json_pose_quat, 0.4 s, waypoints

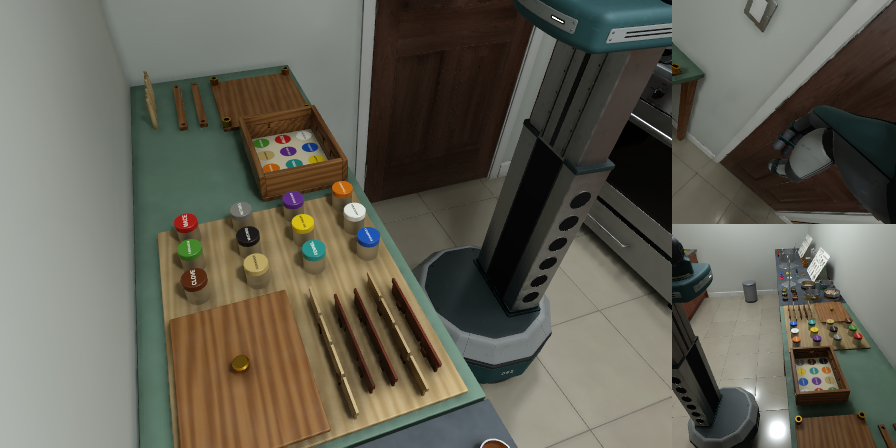R 155 -537 337, 0 0 -100, 15 -99 0, 15, tips 15 32 124, 24 62 126, 6 62 125. Base. Camera 807 897 767, -18 -70 -70, -97 24 1
{"arm": {"position": [0.155, -0.537, 0.337], "rotation": [0.002, -0.997, -0.074, 0.000], "gripper": 0.015, "thumb": [0.015, 0.032, 0.124], "index": [0.024, 0.062, 0.126], "middle": [0.006, 0.062, 0.125]}, "base": [0.000, 0.000, 0.000]}

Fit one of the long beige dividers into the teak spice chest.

{"arm": {"position": [0.156, -0.537, 0.238], "rotation": [0.002, -0.997, -0.075, -0.001], "index": [0.024, 0.062, 0.125], "middle": [0.007, 0.062, 0.126]}}
